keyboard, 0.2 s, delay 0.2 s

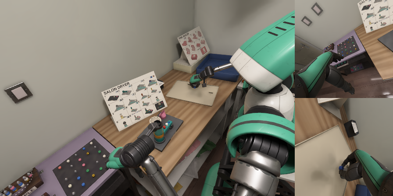R 292 736 1074, 17 91 38, -91 0 41, 2, tips 15 35 124, 16 60 125, 7 44 66, -9 40 58, -21 40 53. L -150 521 294, 0 100 0, 85 0 -52, 96, tips 15 12 123, 21 -106 124, 4 -106 125, -13 -107 122, -28 -104 102. Base. Camera 799, -9 59 80, 99 15 0

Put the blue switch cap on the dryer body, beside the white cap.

R> a26 r7 s38 x2 middle 0 1 -1 ring -1 1 0
